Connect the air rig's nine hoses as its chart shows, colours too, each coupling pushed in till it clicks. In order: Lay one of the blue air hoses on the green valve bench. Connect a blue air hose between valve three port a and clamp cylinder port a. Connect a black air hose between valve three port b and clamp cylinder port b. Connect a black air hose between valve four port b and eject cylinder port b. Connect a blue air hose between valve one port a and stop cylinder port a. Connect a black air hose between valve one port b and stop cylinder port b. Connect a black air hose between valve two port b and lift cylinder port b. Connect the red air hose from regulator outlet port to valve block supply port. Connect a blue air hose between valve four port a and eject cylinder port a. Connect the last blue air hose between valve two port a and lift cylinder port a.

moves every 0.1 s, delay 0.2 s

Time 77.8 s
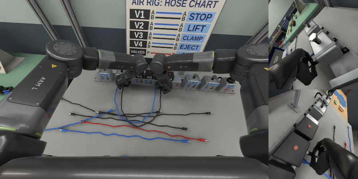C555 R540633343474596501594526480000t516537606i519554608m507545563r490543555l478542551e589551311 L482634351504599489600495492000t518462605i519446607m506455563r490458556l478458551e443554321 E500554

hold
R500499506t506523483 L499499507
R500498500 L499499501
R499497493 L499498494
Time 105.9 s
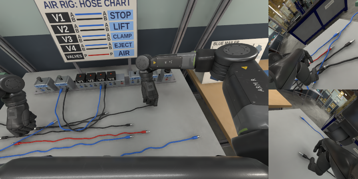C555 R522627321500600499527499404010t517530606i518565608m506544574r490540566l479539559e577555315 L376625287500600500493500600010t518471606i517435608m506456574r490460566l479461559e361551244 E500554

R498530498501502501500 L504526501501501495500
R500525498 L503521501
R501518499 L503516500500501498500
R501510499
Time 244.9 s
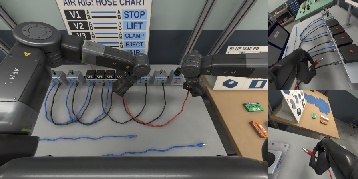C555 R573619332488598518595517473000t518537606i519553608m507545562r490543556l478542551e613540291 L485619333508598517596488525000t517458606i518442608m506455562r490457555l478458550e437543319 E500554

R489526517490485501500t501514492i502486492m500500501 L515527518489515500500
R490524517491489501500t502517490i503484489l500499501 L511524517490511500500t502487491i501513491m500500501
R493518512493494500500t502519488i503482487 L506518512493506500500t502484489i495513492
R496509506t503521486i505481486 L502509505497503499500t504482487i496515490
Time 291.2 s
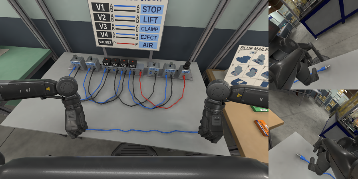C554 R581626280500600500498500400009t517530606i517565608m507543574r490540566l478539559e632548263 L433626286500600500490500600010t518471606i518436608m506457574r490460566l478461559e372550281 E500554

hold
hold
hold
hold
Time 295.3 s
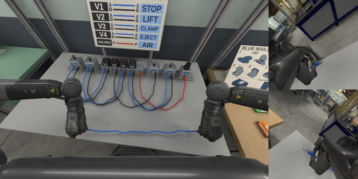C555 R580627278500600500496500400000t518538606i519554607m507545563r490542556l478541551e632551260 L434627284500600500502500600000t518462606i521446608m506455562r490457555l478458551e373550283 E500554

R486478527503493494500 L493479535504512506500
R482474536504491492500 L492475546505515507500
R478474541504489492500 L493474551507517507500
R477476542505488493500e471484549 L495476553508518506500e519481521
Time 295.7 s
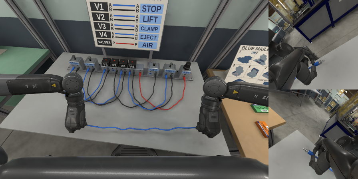C555 R577622285505600503503502400000t518538606i519554607m507545563r490543556l478541551e628549271 L432622293495600504513497599000t518462606i521446608m506455562r490457555l478458551e377546288 E500554

R475479543505487494500e468483548 L497479552510519506500t502486492i501513491e520481520
R475483542505486494500 L499483550510519504500t501487493i500512492
R474487542505485495500 L502487548510519502500t502485491i501514490
R473491542505484496500 L504491548511519500500i503514491
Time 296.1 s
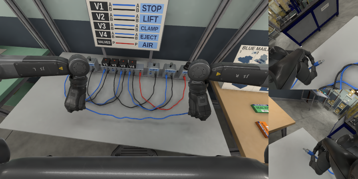C555 R569613302514599510519507402000t518538606i519554607m507545563r490543556l478541551e616543289 L431613313490598516537488592000t517462606i519446608m506455562r490457555l478458551e385540295 E500554

R473494542505483498500e462483531 L506495547511519499500i503514490
R473497542505482499500e461484528 L508497545511520497500t503483489i503516488
R474499541505482499500e463489524 L510499542509520496500t504480487i504518486
R474501538503482499500e465496521 L511501538508520495500t504478485i505520484
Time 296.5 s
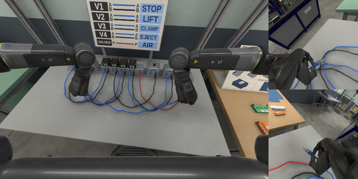C555 R558610321515597520543512410000t518538606i519554607m507545563r490543556l478541551e601538302 L433610335498595532561475575000t517462606i519446608m506455562r490457555l478458551e390538299 E500554

R475502535502481500500e468501518 L512503534507520495500t504477483i505522482
R475502534501480501500e468500516 L513503531506520495500
R476505530500480501500e473504513 L514505526503520495500
R477506527499480501500e472503512 L515506522501521495500
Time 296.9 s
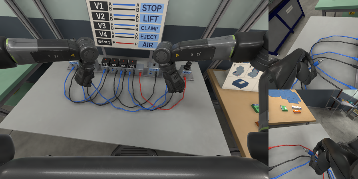C555 R549611334510596525561514422000t518538606i519554607m507545563r490543556l478541551e589537309 L438611348512591539575466557000t517461606i519446608m506455562r490457555l478458551e393538301 E500554

R479507523498480501500e476507510 L515507517500521495500
R480508519497480501500e477506508 L516508511499521496500e502505503
R481510516496481500500 L516509507497521497500t504478485i505521484e506504505
R482510514495481500500 L517508505496521498500t503482489i504517488m500500499l501500499
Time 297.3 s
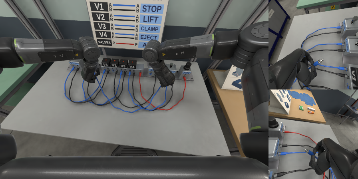C555 R540614345503597524579513441000t518538606i519554607m507545563r490543556l478541551e579540313 L444614356528590534585460534000t517461606i519446608m506455562r490457555l478458551e395541303 E500554

R483514515493481500500 L518510504495521499500t503486492i503514491m500499498r500499499l500500499
R483516516492481500500 L518510505494521499500t502488494i502512493m500500499
R484520518491482500500 L519509508492519499500
R485525520490483500500 L518508512491518499500t502488493m500500501r500500501l501500501
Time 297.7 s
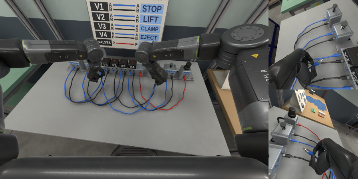C555 R533619351497599516592509462000t518538606i519554607m507545563r490543556l478541551e570543316 L451618358538591519591459511000t517461606i519446608m506454561r490456555l478458550e398542306 E500554

R488527521489487501500 L517506514490514500500
R492526519490491501500 L513504514491510500500
R496519513493495501500 L509501510493506500500
R499509505497497501500 L504500505
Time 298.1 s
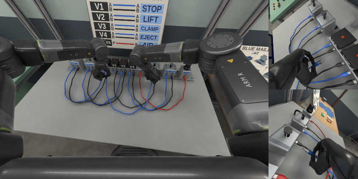C555 R527629358495600501598505480000t518538606i519554607m507545563r490543556l478541551e559552318 L458621362541591499591459497000t517461607i521446609m506454562r490456556l478458551e407545311 E500554

R500501500
hold
hold
hold
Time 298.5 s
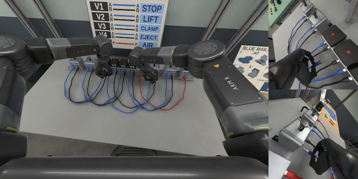C555 R526633360494600496598505483000t518538606i519554607m507545563r490543556l478541551e557554317 L459622363541591493591459495000t517461607i521446609m506454562r490456556l478458551e409546312 E500554

hold
hold
L502498498
hold
hold
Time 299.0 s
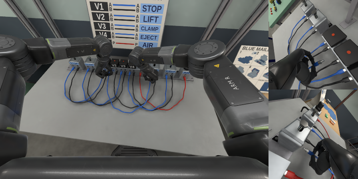C555 R526633361494600496598505483000t518538606i519554607m507545563r490543556l478541551e557554317 L459622364541591493591459495000t517461607i521446609m506454562r490456556l478458551e409546312 E500554

hold
R501500504499500500500
R501501508498500500500
R501501509498500500500
R501501507
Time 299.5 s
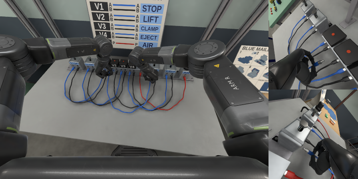C555 R526633362494600495598505483000t518538606i519554607m507545563r490543556l478541551e555555318 L459622363541591493591459495000t517461607i521446609m506454562r490456556l478458551e409546312 E500554

R502500507
R503499507
R502498507
R502498507
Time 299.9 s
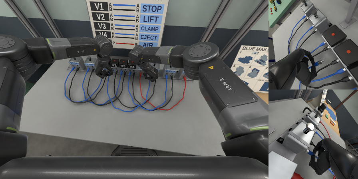C555 R527633365494600494598505483000t518538606i519554607m507545563r490543556l478541551e553556317 L459622363541591493591459495000t517461607i521446609m506454562r490456556l478458551e409546312 E500554

hold
R502499505
hold
hold
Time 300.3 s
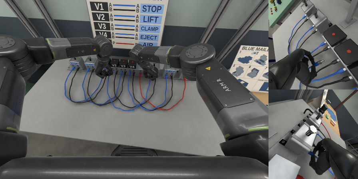C555 R527633367494600493598505483000t518538606i519554607m507545563r490543556l478541551e551557318 L459622364541591493591459495000t517461607i521446609m506454562r490456556l478458551e410546312 E500554

hold
R502497506
R503497509
R503497511
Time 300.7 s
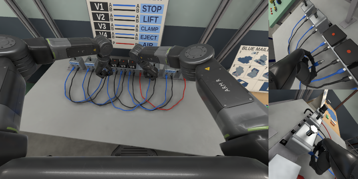C555 R527634367494600493598505483000t517538606i519554607m507545563r490543556l478541551e551557318 L459622364541591493591459495000t517461607i521446609m506454562r490456556l478458551e410546312 E500554

R504497512
R504497512t504523484i505477483
R503498509
R503498509
